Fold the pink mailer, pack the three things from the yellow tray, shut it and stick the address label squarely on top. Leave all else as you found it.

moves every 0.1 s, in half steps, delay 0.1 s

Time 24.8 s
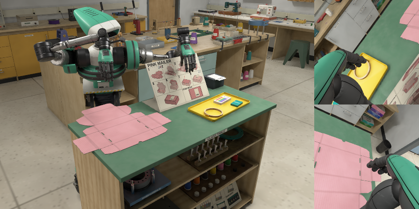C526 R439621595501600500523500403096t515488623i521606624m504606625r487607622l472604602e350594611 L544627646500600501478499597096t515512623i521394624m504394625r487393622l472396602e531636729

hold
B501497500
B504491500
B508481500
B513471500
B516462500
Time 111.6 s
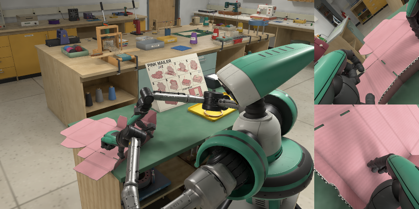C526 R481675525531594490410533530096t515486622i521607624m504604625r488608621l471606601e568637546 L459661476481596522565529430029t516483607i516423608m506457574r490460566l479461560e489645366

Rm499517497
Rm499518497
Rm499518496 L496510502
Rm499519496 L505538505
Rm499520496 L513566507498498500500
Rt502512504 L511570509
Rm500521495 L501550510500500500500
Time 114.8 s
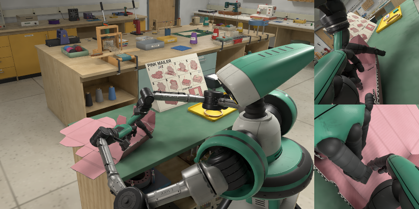C526 R481675525530595491410531531096t515487623i521607624m504609624r488608621l471606601e568636547 L474670507524589540456546423028t514483606i516423608m506457574r490460566l479461560e484654397

Rm501510499 L432458520488478514500t502501500
Rt498503501 L413470512486472516500
Rt498502501 L405490501484470516500t501500500e485460506
L396506490486470516500e488466499
L390510487486468516500
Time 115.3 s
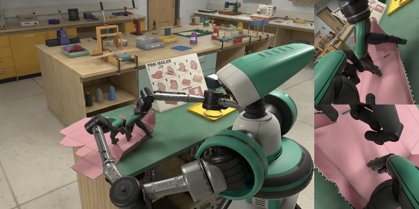C526 R481675525530595491410531531096t515486622i521607624m504609624r488608621l471606601e568636547 L459664509507594532467533412029t516484607i516423608m506457574r490460566l479461560e480646401

Rt498505501m500509499 L387514485486468516500
L390516489484468516500
Rt498507502 L394528492484470514500
L399540496484470514500
Rt499507502m500508499 L401554498484472514500
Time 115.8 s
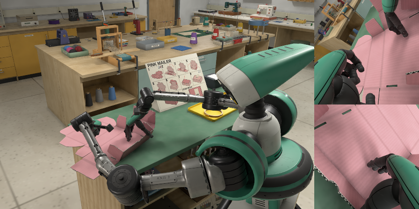C526 R481675525530595490410532531096t515485622i521607624m504609624r488608621l471606601e568636547 L429668504486598517491516402029t516484607i516423608m506457574r490460566l479461560e478639407

L411558500484474514500
L444542503489484509500
L476520503
L494506503
Rt498503501
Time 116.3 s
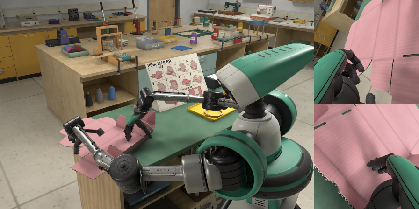C526 R480675525530595490410531531096t515488623i521607624m504608624r488608621l471606601e568636547 L415676503477597506504507400029t516484607i516423608m506457575r490460566l479461560e479638414

hold
Rt498502501m500508500
hold
L498508504
hold
hold
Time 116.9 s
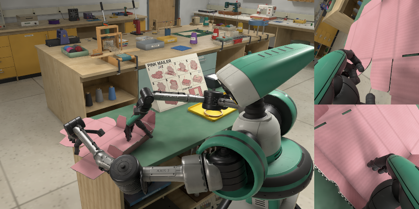C526 R480675525530595490410532531096t515485622i521607624m504608624r488608621l471606601e568636547 L415676503477597506504507400029t516484607i516423608m506457575r490460566l479461560e479638414

hold
L488510503516502500500
Rt499506502 L482518502530502500500
Rm499507500 L480528500536502500500
L484532502530502500500
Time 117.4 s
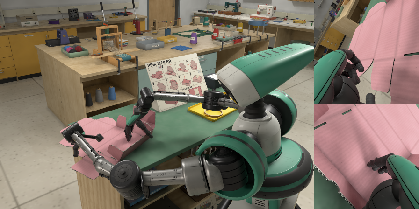C526 R480675525530595490410532531096t515485622i521607624m504609624r488608621l471606601e568636547 L413678504477595522503523403029t516484607i516423608m506457575r490460566l479461560e480643410

Rt499507502 L489542505518502500500
L497546508
L504536516
Rt499506501 L508522519e502502504
Rm500507500 L511508525
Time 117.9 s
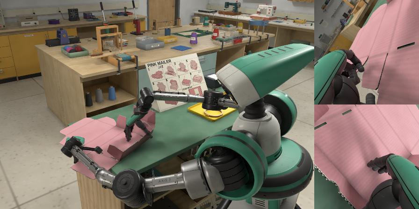C526 R480675525530595490410531530096t515487623i521607624m504608625r488608621l471606601e568636547 L413686505477593530502531405029t516484607i516423608m506457575r490460566l479461560e481648410

Rt499505501 L511502523
Rt499503501m500507500 L506496517500500500500
Rt499502501 L501488510
L497482506496500500500
Rt499503501m500507500 L496482504488500499500
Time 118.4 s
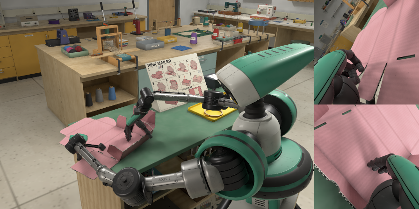C526 R480675525530595491410531530096t515487622i521607624m504608625r488608621l471606601e568636547 L416684509477593529502531405029t516484607i516423608m506457575r490460566l479461560e481647411

L497484508476500499500
L497486510468500498500t499500500
L497480510
Rt500503501 L501474510494500501500
L504468514506500501500
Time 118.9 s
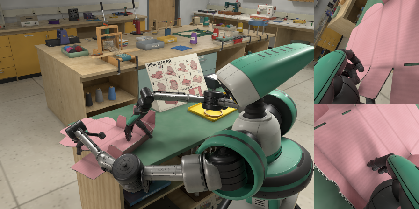C526 R480675525530595490410531530096t515487622i521607624m504608625r488608621l471606601e568636547 L416678510477596514502515401029t516484607i516423608m506457575r490460566l479461560e480639417

L508464519512500499500
L513466527512500499500
L518470532510500499500
Rt499504501 L523478542508500499500
L526488545t500499499
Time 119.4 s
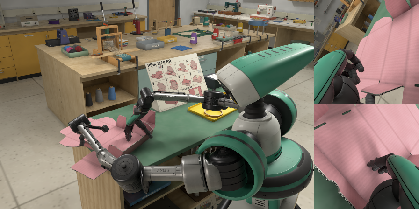C526 R480675525530595491410531530096t515486622i521607624m504608625r488608621l471606601e568636547 L420669516477595523502524403029t516484607i516423608m506457575r490460566l479461560e480639417

Rt499505501 L528504549
L528514549e507496521
L526526545
Rt499504502 L523530542
Rt499505502 L521540538
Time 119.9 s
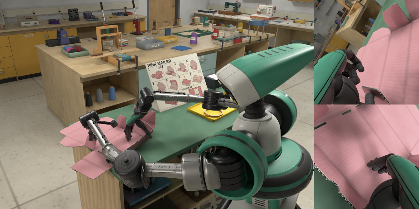C526 R480675525530595491410531530096t515488623i521607624m504608625r488608621l471606601e568636547 L427671526477594523502525403028t515483606i516423608m506457575r490460566l479461560e481639422

L518544534t501501500
Rt500508502 L513548527
L506540517
Rm500506500 L496502500496504500500t501501500
L482462484494506501500
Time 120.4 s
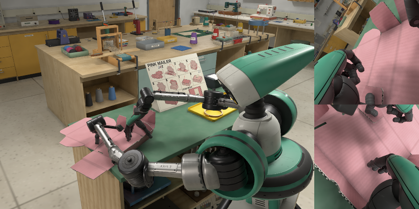C526 R480675525530595490410531530096t516489623i521607624m504608625r488608621l471606601e568636547 L431680532477595523501524403028t516483607i516423608m506457575r490460566l479461560e484642427

L472448471492510501500
Rt499506502 L472464465490514503500t500499500
Rm499506500 L472484465489520513500t499497499i500503499m500500499r500500499l500500499
L472500465488524522500t500494499i501506498m500500497r500500497l500500497
Rm499505500 L474508467491526525500t500491498i501509497l501500497
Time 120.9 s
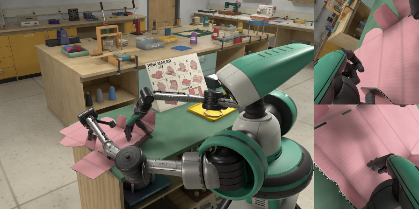C526 R481675525530595490410532530096t515487623i521607624m504609625r488608621l471606601e568636547 L425671523472594519486515402025t516481606i516425607m506456573r490460565l479461559e481637424

Rt499508502 L476508471491528527500t500499501i500501501m500500501r500500501l500500501
L481508476493528527500t500501500i500500501m500500502
L484508484493526525500t500498500i500503500m500500499r500499500l500500501
Rm500504500 L489510491496522519500t500499500i500503500m500500501r500500501l500500501
L494510497498518514500i500501500m500500501
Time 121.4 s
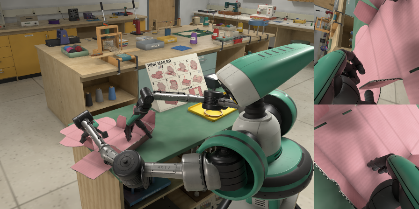C526 R480675525530595490410532530096t515488623i521607624m504608625r488608621l471606601e568636547 L421671517457588522464505407018t516477606i517430606m506456573r490459565l479461559e480638420

L496510500499516510500t501493499i501506499m500500499r500500499l500500499
L496510502499514510500t501496500i500504501m500500501r499500500l501500500
L496510502499512508500
L496510502499510506500t501499501i500503501r500500501l500500501
Li500505501
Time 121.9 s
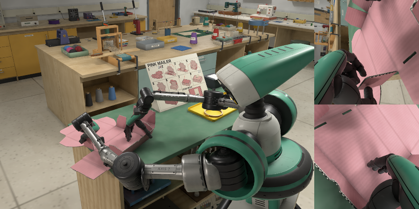C526 R480675525530595490410532530096t515488623i521607624m504608624r488608621l471606601e568636547 L421673517452583527451500413011t517472606i517435608m506457574r490460566l479461559e480639419

L496506502t500498500
Rm500503501 Lt500497500i500503500
Lt500496500i501504499
hold
Lt500497500
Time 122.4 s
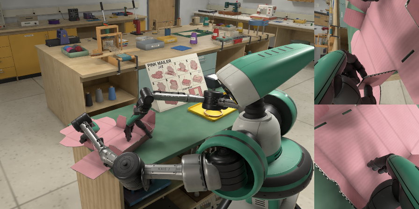C526 R480675525530595490410532530096t515488623i521607624m504608624r488608621l471606601e568636547 L421673517452583528450500413004t518468606i518440608m506457574r490460566l478461560e480639420

Lt500497500
Lt500497500
Rt499506502 Lt500499499i500503499m500500499l501500499
Lt501496497i501506497m500500497r500500497l501500497
Rm500503501 Lt501494496i501508496
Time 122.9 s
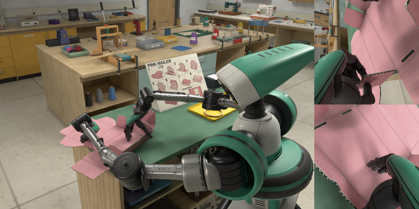C526 R480675525530595490410532530096t515486622i521607624m504608624r488608621l471606601e568636547 L421673517452583528450500413000t518465606i519444607m506457574r490460565l479461559e480639420

L496504502t501490495i502509495m500500497r500500497l501500497
L496504502500502500500t501486492i502511494m500500497r500500497l501500497
Lt502486491i502511493m500500497
Lt502484490i502513492m500500497r500500497l500500498
Rt499509502m500502501 Li502514492m500500497r500500497l500500498
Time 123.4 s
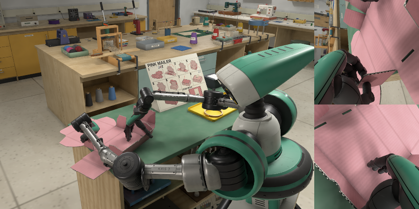C526 R480675525530595490410532530096t515486622i521607624m504608624r488608621l471606601e568636547 L421673517452583528449500414000t518462605i520448605m506456569r490460561l479461555e480639420

Lm500500497l500500498
Lm500500497r500499497l500499498
Lt502484490m500500497
Rm500502502
Rt499504502 Lm500499498r499499499l500499499
Rt499504501
hold
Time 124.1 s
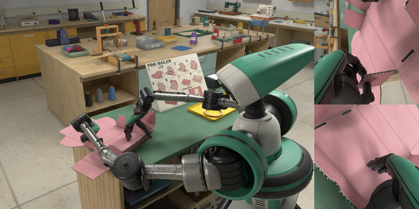C526 R480675525530595490410531530096t515488623i521607624m504608625r488608621l471606601e568636547 L421673517452583528449500414000t518462606i520448606m506456564r490459557l479459551e480639420

Rt499506502 Li503514491r500498499l500499499
Rt500506502
R504530502 L496504502
R504532502m499502500 L498502500
R504534502 L502500500500502498500e497496488
L506498497502502498500e496496484
Rm500504501 L509496495502502498500
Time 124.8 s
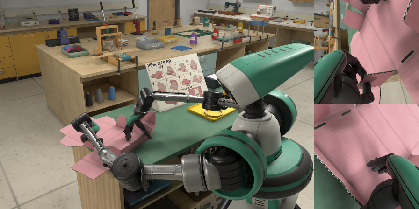C526 R480675525529595491410531530096t515491624i521607624m504606624r488608621l471606601e568636547 L422672516453583529449501414000t518462606i519448606m506455563r490457556l478458550e480639418

Rt500502500 L511492491502502498500
Rt500501500m500505501 L515492490502502498500
Rt500499500m499506501 L519490488504502496500
Rm499507501 L524488485503504492500t503482489i504516489
Rm498508501 L530490478503504488500
